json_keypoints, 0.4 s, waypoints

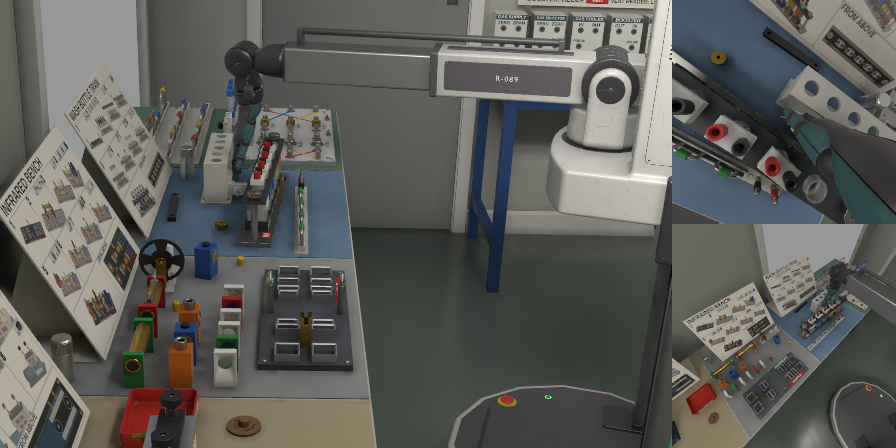R 756 31 95, -70 -14 -69, 69 9 -72, 26, tips 56 104 75, 27 140 92, 4 149 97, -18 141 93, -40 120 81. Base. Camera 61 2127 849, 23 -90 -38, -96 -26 3
{"arm": {"points": [840.1, 47.9, 178.0, 739.8, 28.5, 111.1, 771.4, 32.6, 78.1], "thumb": [55.9, 103.8, 74.5], "index": [26.9, 139.9, 92.3], "middle": [4.3, 149.4, 97.0], "ring": [-17.6, 141.1, 92.5], "little": [-39.8, 120.1, 80.9]}, "base": [0.0, 0.0, 0.000]}

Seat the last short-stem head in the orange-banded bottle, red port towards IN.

{"arm": {"points": [839.7, 49.6, 172.0, 739.1, 30.3, 105.3, 771.1, 34.6, 71.9], "thumb": [56.0, 103.8, 74.8], "index": [27.0, 139.9, 92.3], "middle": [4.4, 149.3, 97.6], "ring": [-18.0, 141.7, 92.7]}, "base": [-0.1, -0.4, 0.000]}
